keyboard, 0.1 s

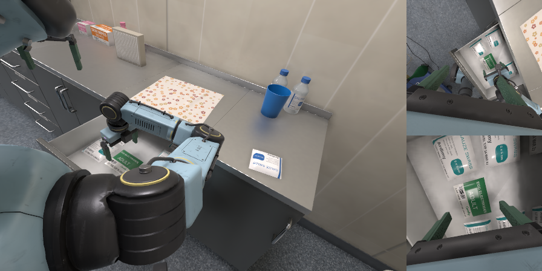R -247 564 507, -9 99 7, 57 -1 82, 110. L -402 270 547, 0 100 0, 97 0 22, 110. Camera 656, 8 67 74, 99 -12 0

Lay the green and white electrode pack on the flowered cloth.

R> f7 q1
